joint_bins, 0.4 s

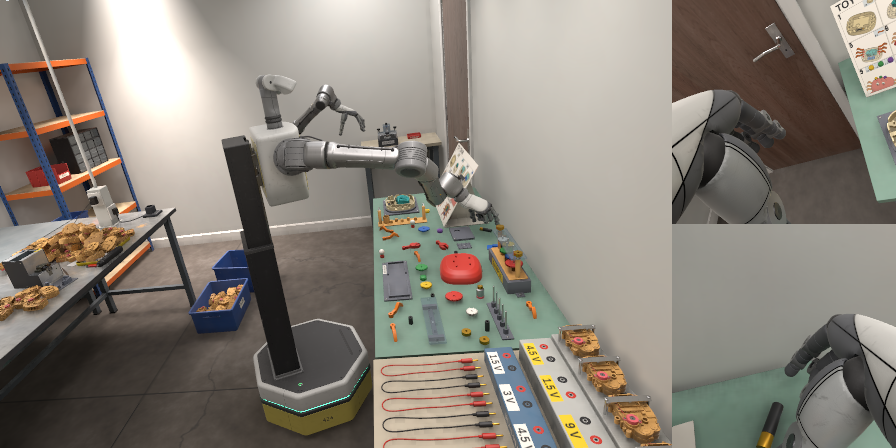R joints 75 45 -110 81 37 -57 155, 801 -274 52, 35 20 -91, 50 -87 0, 53, tips 11 4 134, 16 98 135, 7 47 80, -11 43 71. L joints 14 74 18 133 74 -97 40, 499 454 377, 0 0 -100, -100 0 0, 104, tips 9 10 133, 25 -112 135, 7 -113 135, -11 -113 131. Torso joints 764. Base. Camera -144 -1706 807, 20 90 -38, 95 -27 -15

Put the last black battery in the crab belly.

124 125 128 123 126 130 129 110 129 132 128 128 124 128 128 128 128 128 128 128 128 128 128 128 128 128 128 255 128 128 128 128 128 128 128 128 128 128 128 128 128 128 128 128
